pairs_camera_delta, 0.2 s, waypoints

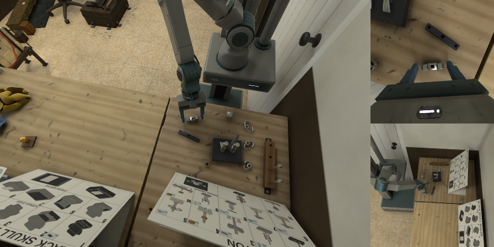R 33 -26 762, 9 70 71, -98 19 -6, 75. Base. Camera 1526, -2 -42 -91

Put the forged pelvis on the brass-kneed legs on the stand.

position x=+0 y=+0 z=+0 rotation rx=+0.1 ry=+0.0 rz=+0.1 grip=-27 | base forward=-1 left=+0 turn_left=+0.0
